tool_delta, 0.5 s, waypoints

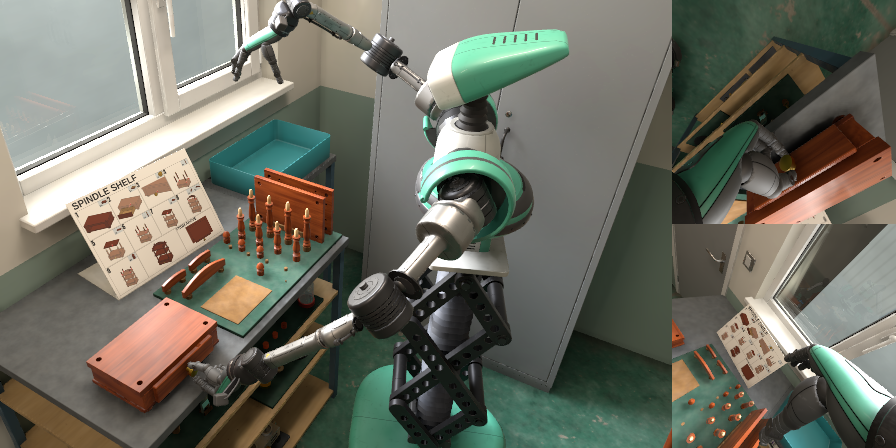R -188 541 1450, 0 100 0, -99 0 14, 96, tips 15 -12 123, 21 106 124, 4 106 125, -13 107 122, -28 104 102. L -302 1063 910, -86 7 51, -6 -100 3, 9, tips 16 -31 124, 16 -64 126, 7 -45 63, -10 -43 56, -22 -42 50. Base. Camera 1112, 2 57 82, 100 -3 0

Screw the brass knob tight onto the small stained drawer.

R500500500 L500501504500500500491t500489497i502514496m500500500r500501500l500500500 B500500500
